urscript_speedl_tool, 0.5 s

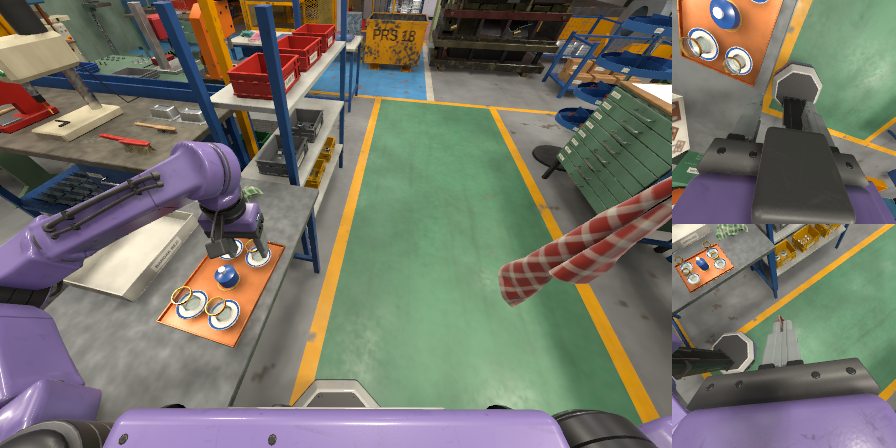R 511 143 238, -45 71 54, 68 -12 72, 2. L -190 409 271, 0 100 0, 100 0 -1, 57. Base. Head 0 50. Camera 1542, 0 77 64, 100 0 0

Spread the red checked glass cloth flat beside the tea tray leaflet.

speedl(in_tool([0.000, 0.000, -0.001, 0.00, 0.00, 0.00]), a=5) # right
rq_move(250) # right
speedl(in_tool([0.001, 0.000, 0.000, 0.00, 0.00, 0.00]), a=5) # left
rq_move(100) # left
set_base([-0.170, 0.000, -0.004])
set_head([0.00, 0.00])
